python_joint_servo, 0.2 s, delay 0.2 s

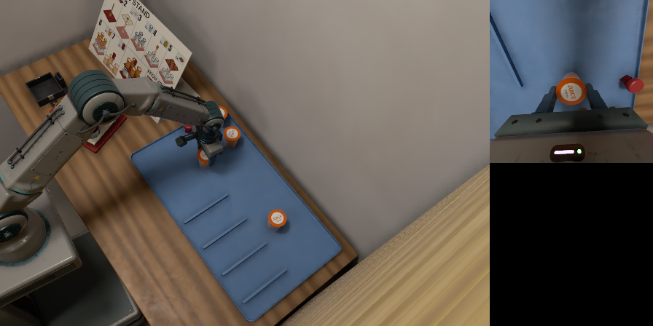R joints -9 49 -12 87 13 45 -9, 641 8 72, 0 0 -100, -1 100 0, 56. Torso joints 542. Base. Camera 262 -564 1330, 33 34 -88, 84 -52 12
arm.servo_j([-0.153, 0.852, -0.213, 1.521, 0.228, 0.792, -0.158])
arm.gripper.move(0.056)
torso.move(0.542)
base.move(0.000, 0.000, 0.000)

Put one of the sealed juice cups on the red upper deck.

arm.servo_j([-0.177, 0.826, -0.245, 1.526, 0.247, 0.820, -0.170])
arm.gripper.move(0.046)
torso.move(0.543)
